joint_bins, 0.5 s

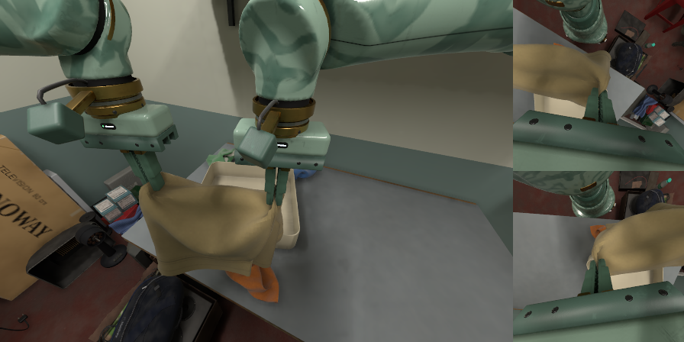R joints 134 19 -98 110 -83 100 -118, 342 -29 344, -6 1 -100, 12 99 0, 3. L joints 141 43 -106 118 163 -110 98, 362 173 358, -6 -1 -100, 11 99 -1, 4. Torso joints 330. Base. Head 0 40. Camera 154 0 556, 77 0 -64, 0 -100 0

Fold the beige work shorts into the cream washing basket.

104 130 123 133 131 116 133 3 109 126 119 131 124 135 125 1 128 128 128 128 128 128
